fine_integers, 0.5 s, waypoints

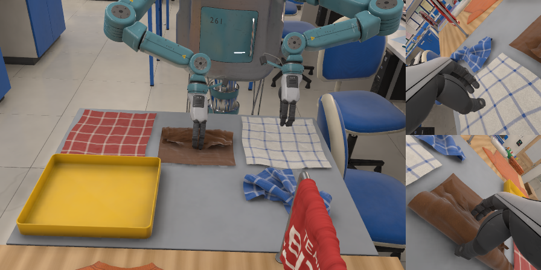R 481 -44 17, 0 0 -100, 100 7 0, 72, tips 15 4 124, 21 91 126, 4 89 125. L 442 207 93, 0 0 -100, -99 -12 0, 23, tips 15 -28 124, 21 -66 125, 4 -66 125. Base. Camera 1446 62 685, -82 -8 -56, -13 99 5
48091,-4371,1692,-21376,-23018,28,7157,1521,388,12441,2115,9141,12578,394,8948,12550,44193,20739,9264,23514,-20814,-85,2285,1496,-2788,12436,2113,-6587,12501,393,-6557,12544,0,0,0

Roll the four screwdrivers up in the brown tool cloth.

47399,-4352,1667,-21371,-23027,16,5637,1522,1206,12441,2110,8557,12575,399,7969,12552,44197,20740,9265,23515,-20812,-83,2306,1510,-2715,12404,2115,-6570,12497,388,-6635,12561,-8,20,0
